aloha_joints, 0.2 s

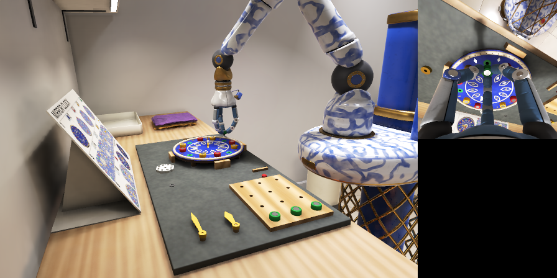R joints 33 24 -9 116 6 39 -132, 372 -262 906, 1 0 -100, 6 100 0, 15, tips 0 -16 146, 14 8 146, -12 8 146. Torso joints 531. Base. Camera 741 656 1176, -30 -91 -29, -94 33 -4
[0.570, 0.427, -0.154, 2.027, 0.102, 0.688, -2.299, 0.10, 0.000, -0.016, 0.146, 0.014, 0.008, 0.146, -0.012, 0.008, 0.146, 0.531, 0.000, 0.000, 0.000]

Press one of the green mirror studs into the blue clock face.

[0.568, 0.431, -0.153, 2.029, 0.102, 0.681, -2.296, 0.00, 0.000, 0.005, 0.135, -0.011, -0.007, 0.128, 0.011, -0.008, 0.129, 0.531, 0.000, 0.000, 0.000]
